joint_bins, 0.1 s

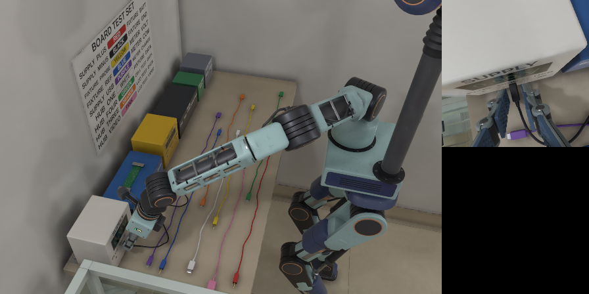R joints -66 69 -42 58 28 45 35, 598 475 64, 42 0 -91, 1 -100 1, 22. Torso joints 359. Base. Camera 165 1074 1074, 19 -70 -68, -96 -27 0

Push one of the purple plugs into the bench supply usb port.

125 120 127 140 127 126 127 41 128 128 128 128
